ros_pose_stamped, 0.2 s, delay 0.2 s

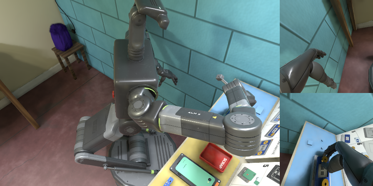R 511 -96 846, 0 0 -100, 94 35 0, 16, tips 15 30 124, 24 61 125, 6 61 126, -10 43 56, -22 42 51. L 238 325 611, 0 0 -100, -100 0 0, 96, tips 15 12 123, 21 -106 124, 4 -106 125, -13 -107 122, -28 -104 102. Base. Camera 51 -672 1688, -1 66 -75, 99 -8 -9
right_pose: {position: {x: 0.5106, y: -0.0962, z: 0.8463}, orientation: {x: -0.570, y: -0.821, z: 0.002, w: 0.001}}
right_gripper: {position: 0.0157}
right_thumb: {thumb_x: 0.0153, thumb_y: 0.0304, thumb_z: 0.1243}
right_index: {index_x: 0.0242, index_y: 0.0612, index_z: 0.1253}
right_middle: {middle_x: 0.0057, middle_y: 0.0610, middle_z: 0.1256}
right_ring: {ring_x: -0.0104, ring_y: 0.0433, ring_z: 0.0557}
right_little: {little_x: -0.0219, little_y: 0.0415, little_z: 0.0508}
left_pose: {position: {x: 0.2382, y: 0.3246, z: 0.6108}, orientation: {x: 0.708, y: -0.707, z: 0.000, w: 0.001}}
left_gripper: {position: 0.0960}
left_thumb: {thumb_x: 0.0150, thumb_y: 0.0120, thumb_z: 0.1231}
left_index: {index_x: 0.0211, index_y: -0.1057, index_z: 0.1242}
left_middle: {middle_x: 0.0040, middle_y: -0.1062, middle_z: 0.1253}
left_ring: {ring_x: -0.0126, ring_y: -0.1069, ring_z: 0.1215}
left_little: {little_x: -0.0282, little_y: -0.1044, little_z: 0.1022}
base: {forward: 0.0000, left: 0.0000, turn_left: 0.000}

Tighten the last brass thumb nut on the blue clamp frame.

right_pose: {position: {x: 0.5122, y: -0.0970, z: 0.8466}, orientation: {x: -0.876, y: -0.482, z: 0.003, w: 0.002}}
right_gripper: {position: 0.0010}
right_thumb: {thumb_x: 0.0169, thumb_y: 0.0501, thumb_z: 0.1181}
right_index: {index_x: 0.0225, index_y: 0.0525, index_z: 0.1223}
right_middle: {middle_x: 0.0061, middle_y: 0.0505, middle_z: 0.1213}
right_ring: {ring_x: -0.0106, ring_y: 0.0437, ring_z: 0.0554}
right_little: {little_x: -0.0213, little_y: 0.0411, little_z: 0.0517}
left_pose: {position: {x: 0.2382, y: 0.3247, z: 0.6105}, orientation: {x: 0.708, y: -0.707, z: 0.001, w: 0.001}}
base: {forward: -0.0001, left: -0.0002, turn_left: 0.000}
